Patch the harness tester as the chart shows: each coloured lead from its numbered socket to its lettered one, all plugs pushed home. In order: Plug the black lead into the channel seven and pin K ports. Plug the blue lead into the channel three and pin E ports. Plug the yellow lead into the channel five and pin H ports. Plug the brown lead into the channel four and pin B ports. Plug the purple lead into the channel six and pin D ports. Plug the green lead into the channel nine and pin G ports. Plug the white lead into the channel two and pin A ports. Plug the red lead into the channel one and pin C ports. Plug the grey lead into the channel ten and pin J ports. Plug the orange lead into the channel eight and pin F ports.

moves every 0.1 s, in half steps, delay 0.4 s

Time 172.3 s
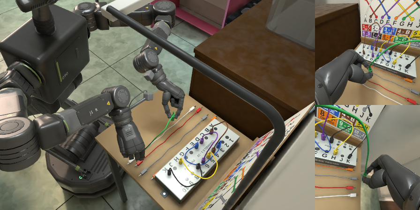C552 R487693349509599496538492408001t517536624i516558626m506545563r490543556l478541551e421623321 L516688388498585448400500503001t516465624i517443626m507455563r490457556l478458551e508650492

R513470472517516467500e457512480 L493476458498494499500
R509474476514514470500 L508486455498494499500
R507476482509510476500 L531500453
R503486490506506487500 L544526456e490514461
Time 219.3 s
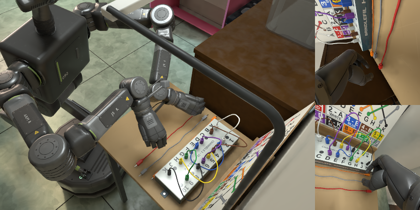C552 R501693362510599503548498412009t515530624i515563626m507544574r490540566l479539560e435646325 L545709417557554562430493571008t516469624i516436625m506456574r490460566l478461560e507645475

hold
R499498502
hold
hold
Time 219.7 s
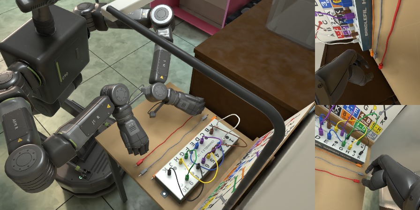C552 R486696358501600500557500418009t515530624i515563626m507544574r490540566l479539560e423646317 L545709417557554562430493571008t516469624i516436625m506456574r490460566l478461560e507645475

hold
hold
R499498504 L499500504
R501498506
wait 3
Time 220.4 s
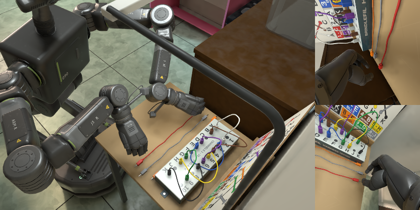C552 R486696358500600500557500418009t515530624i515563626m507544574r490540566l479539560e422646316 L545709417557554562430493571008t516469624i516436625m506456574r490460566l478461560e507645475

L499524502
L499548502
L496550502500502500500
L497530500
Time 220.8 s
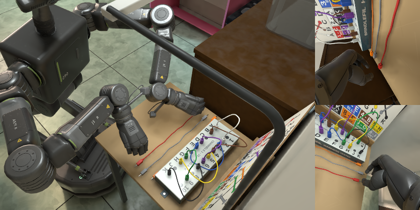C552 R486696358500600500557500418009t515530624i515563626m507544574r490540566l479539560e423646317 L545710418557554562430493571008t516469624i516436625m506456574r490460566l478461560e507645476

L493516505500496500500
L492508509500490500500
L492506509500486500500
L495506506500486500500
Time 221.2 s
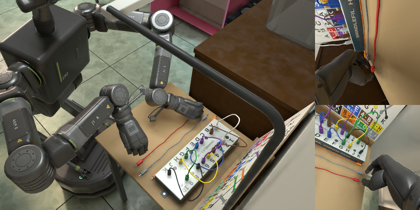C552 R486696358500600500557500418009t515530624i515563626m507544574r490540566l479539560e423646317 L545718418558554562430493571008t516469624i516436625m506456574r490460566l478461560e507650475

hold
Li500501500
L497500503
hold
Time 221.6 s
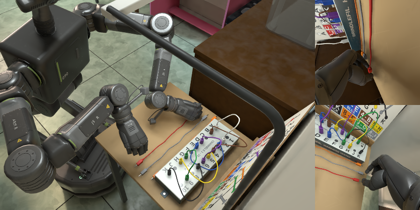C552 R486696358500600500557500418009t515530624i515563626m507544574r490540566l479539560e423646317 L544720419553554566425493566008t516469624i515436625m506456574r490460566l478461560e506653473

R499496502 Li500502500
Lt500496500i501506500
L500500503500498500500
Li501507499
Lt499497500i501507499
Lt499497500i501507499
